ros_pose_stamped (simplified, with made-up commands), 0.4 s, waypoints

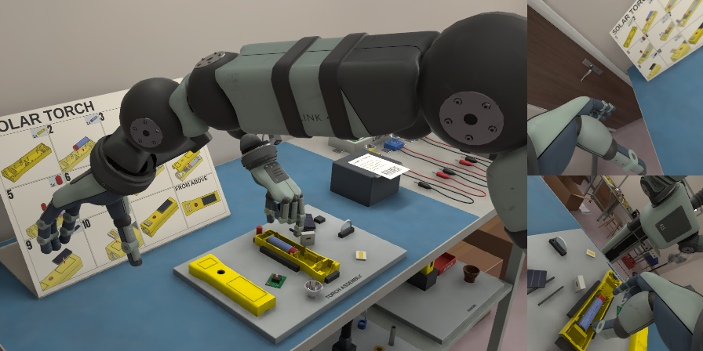R 555 -214 75, -1 0 -100, -92 39 1, 34, tips 13 8 104, 13 71 106, 5 36 62, -9 34 56. L 633 203 242, 0 0 -100, -100 0 0, 81, tips 13 10 103, 18 -89 104, 3 -89 105, -11 -90 102. Base. Camera 258 658 602, 33 -84 -43, -93 -38 3
right_pose: {position: {x: 0.5546, y: -0.2143, z: 0.0746}, orientation: {x: 0.553, y: -0.833, z: -0.003, w: 0.003}}
right_gripper: {position: 0.0336}
right_thumb: {thumb_x: 0.0126, thumb_y: 0.0075, thumb_z: 0.1045}
right_index: {index_x: 0.0125, index_y: 0.0710, index_z: 0.1058}
right_middle: {middle_x: 0.0054, middle_y: 0.0364, middle_z: 0.0620}
right_ring: {ring_x: -0.0086, ring_y: 0.0337, ring_z: 0.0557}
left_pose: {position: {x: 0.6328, y: 0.2026, z: 0.2422}, orientation: {x: 0.707, y: -0.707, z: -0.001, w: 0.000}}
left_gripper: {position: 0.0806}
left_thumb: {thumb_x: 0.0126, thumb_y: 0.0103, thumb_z: 0.1033}
left_index: {index_x: 0.0178, index_y: -0.0890, index_z: 0.1043}
left_middle: {middle_x: 0.0034, middle_y: -0.0895, middle_z: 0.1053}
left_ring: {ring_x: -0.0106, ring_y: -0.0901, ring_z: 0.1021}
base: {forward: 0.0000, left: 0.0000, turn_left: 0.000}

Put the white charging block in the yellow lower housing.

right_pose: {position: {x: 0.5516, y: -0.2189, z: 0.0750}, orientation: {x: 0.456, y: -0.890, z: -0.001, w: 0.001}}
right_gripper: {position: 0.0263}
right_thumb: {thumb_x: 0.0126, thumb_y: 0.0125, thumb_z: 0.1045}
right_index: {index_x: 0.0126, index_y: 0.0663, index_z: 0.1054}
right_middle: {middle_x: 0.0046, middle_y: 0.0364, middle_z: 0.0621}
right_ring: {ring_x: -0.0086, ring_y: 0.0337, ring_z: 0.0551}
left_pose: {position: {x: 0.6331, y: 0.2028, z: 0.2425}, orientation: {x: 0.707, y: -0.707, z: 0.000, w: 0.000}}
